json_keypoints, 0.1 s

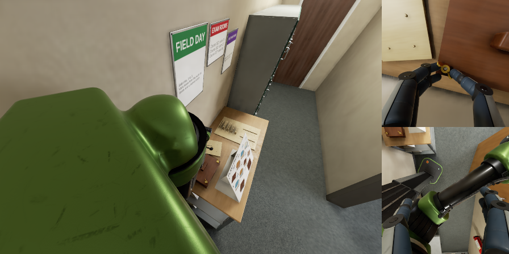R 236 -244 1627, 1 0 -100, 60 -80 1, 126, tips 0 -75 146, 12 74 147, -12 74 147. L 403 588 880, 10 8 -99, -76 -64 -12, 16, tips 0 17 146, 12 -17 147, -12 -14 147. Base. Head 66 46. Camera 67 75 1827, 28 64 -72, 91 -41 0
{"right": {"points": [234.8, -243.9, 1746.9, 192.5, -185.6, 1626.3, 279.6, -302.8, 1627.6], "thumb": [0.0, -74.9, 145.6], "index": [11.5, 73.6, 146.7], "middle": [-11.5, 73.6, 146.7]}, "left": {"points": [391.2, 578.7, 999.4, 389.1, 576.6, 878.1, 416.4, 599.5, 882.5], "thumb": [0.0, 17.3, 146.0], "index": [11.5, -17.0, 147.2], "middle": [-11.5, -14.4, 146.7]}, "base": [0.0, 0.0, 0.000], "head": [1.152, 0.801]}

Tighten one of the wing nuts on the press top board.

{"right": {"points": [234.9, -244.0, 1746.9, 192.6, -185.7, 1626.3, 279.8, -302.9, 1627.5]}, "left": {"points": [390.2, 581.6, 999.4, 394.1, 583.6, 879.0, 411.9, 594.3, 881.5], "thumb": [0.0, 14.4, 145.1], "index": [11.5, -12.1, 145.8], "middle": [-11.5, -14.1, 147.2]}, "base": [0.1, 0.1, 0.000]}
